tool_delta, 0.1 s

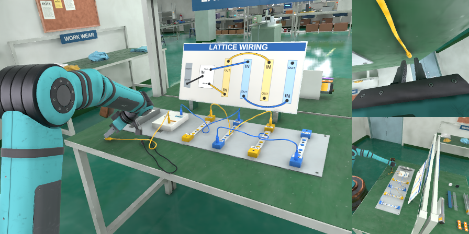R -341 474 1004, -76 63 17, -23 0 -97, 20. Camera 503, -3 39 92, 100 9 0

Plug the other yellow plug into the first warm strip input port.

R511500508500500500500
